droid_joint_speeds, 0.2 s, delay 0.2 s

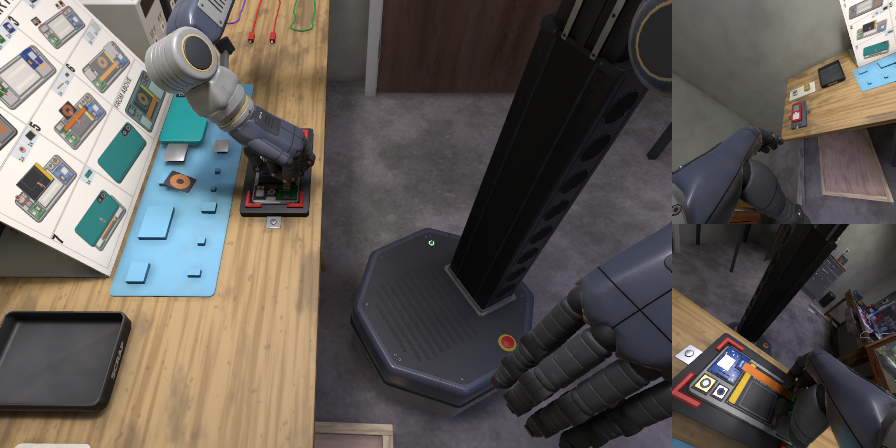R joints 32 80 -103 82 115 -82 -106, 395 -99 878, 6 -1 -100, -87 49 -6, 7, tips 18 31 107, 18 63 108, 7 44 74, -10 41 65, -22 40 58. L joints -95 -66 145 125 80 -114 19, 334 359 1117, 0 0 -100, -100 0 0, 96, tips 15 12 123, 21 -106 124, 4 -106 125, -13 -107 122, -28 -104 102. Torso joints 588. Base. Camera 536 389 1420, -26 -53 -81, -89 45 -1

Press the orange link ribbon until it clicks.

[0.01, 0.00, 0.00, 0.00, 0.00, 0.00, 0.00, 0.92, 0.000, 0.000, 0.000, 0.000, 0.000, 0.000, 0.000, 0.000, 0.000, 0.000, 0.000, 0.000, 0.000, -0.005, 0.006, 0.00, 0.00, 0.00, 0.00, 0.00, 0.00, 0.00, 0.00, 0.000, 0.000, 0.000, 0.000, 0.000, 0.000, 0.000, 0.000, 0.000, 0.000, 0.000, 0.000, 0.000, 0.000, 0.000, 0.000, 0.000, 0.000, 0.00]
